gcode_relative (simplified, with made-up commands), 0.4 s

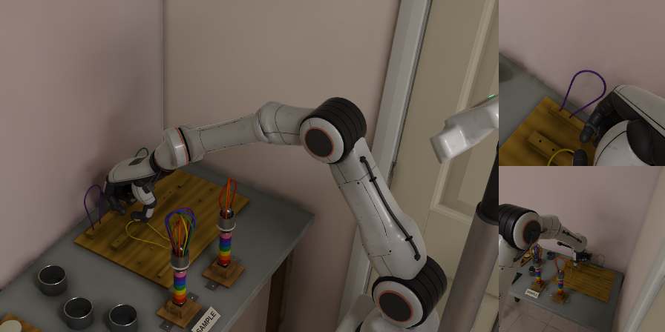R 761 -22 42, -1 4 -100, 100 2 -1, 3, tips 25 49 154, 26 84 157, 9 62 105, -14 57 94, -31 56 84. Base. Camera -148 1135 1395, 36 -69 -63, -86 -50 6

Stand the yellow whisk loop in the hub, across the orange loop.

G91 G1 X2.3 Y3.5 Z-8.9 A0.4 B-0.5 C-1.3 S3.1
